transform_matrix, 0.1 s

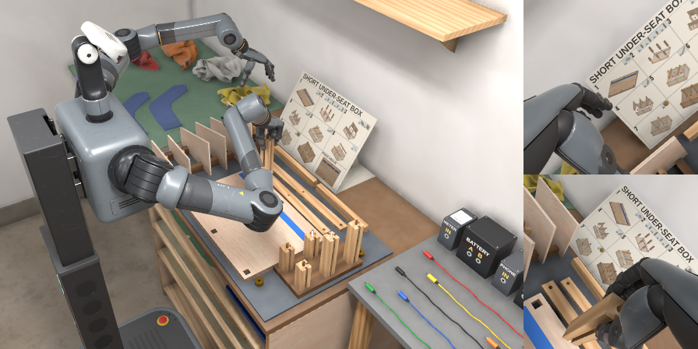R 569 2 211, -1 0 -100, 94 35 -1, 25, tips 17 26 123, 25 67 124, 6 67 124, -14 43 56. L 694 268 289, 0 1 -100, -100 10 0, 96, tips 17 13 122, 29 -106 123, 6 -107 125, -18 -107 121. Base. Camera -204 -1165 1196, 42 66 -62, 84 -54 1
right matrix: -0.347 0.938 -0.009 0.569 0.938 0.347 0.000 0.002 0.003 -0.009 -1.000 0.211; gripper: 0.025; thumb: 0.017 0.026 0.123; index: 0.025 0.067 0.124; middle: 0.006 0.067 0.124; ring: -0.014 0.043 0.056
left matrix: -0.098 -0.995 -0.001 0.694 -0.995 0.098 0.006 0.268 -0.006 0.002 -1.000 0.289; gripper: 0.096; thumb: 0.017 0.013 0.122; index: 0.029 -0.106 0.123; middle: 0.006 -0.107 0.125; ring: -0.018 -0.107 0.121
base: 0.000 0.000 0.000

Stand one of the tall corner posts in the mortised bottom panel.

right matrix: -0.171 0.985 -0.009 0.566 0.985 0.171 0.002 0.055 0.003 -0.009 -1.000 0.212; gripper: 0.010; thumb: 0.021 0.057 0.111; index: 0.024 0.050 0.119; middle: 0.006 0.052 0.118; ring: -0.013 0.043 0.056
left matrix: -0.099 -0.995 -0.001 0.694 -0.995 0.099 0.005 0.268 -0.005 0.002 -1.000 0.289
